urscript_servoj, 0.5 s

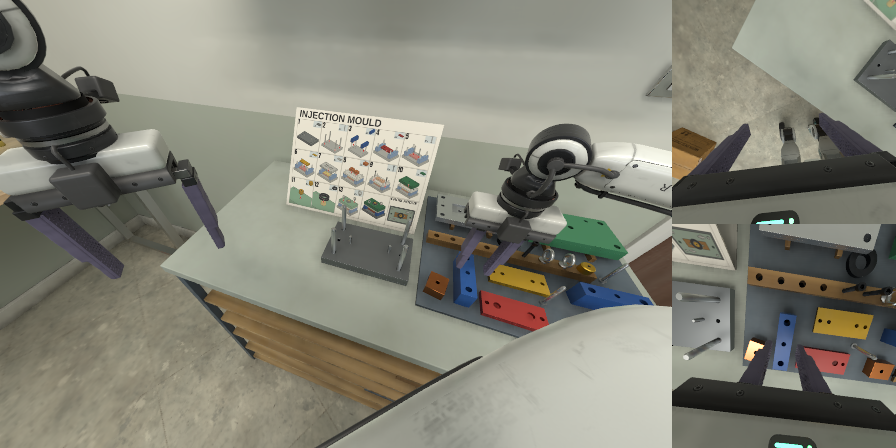R joints 90 100 -89 130 -89 91 73, 287 -419 86, 0 0 -100, -68 -73 0, 44. L joints 108 31 -87 98 107 -100 69, 436 115 223, 0 0 -100, 0 -100 0, 128. Torso joints 376. Base. Camera 145 -32 488, 65 -28 -70, -39 -92 0
servoj([1.5717, 1.7415, -1.5575, 2.2604, -1.5615, 1.5831, 1.2716]) # right
rq_move(168) # right
servoj([1.8771, 0.5406, -1.5134, 1.7140, 1.8656, -1.7422, 1.2083]) # left
rq_move(0) # left
set_torso([0.376])
set_base([0.000, 0.000, 0.0000])

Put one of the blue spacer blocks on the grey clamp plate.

servoj([1.5239, 1.7387, -1.5998, 2.2580, -1.6121, 1.5092, 1.2720]) # right
set_base([0.000, 0.000, 0.0002])
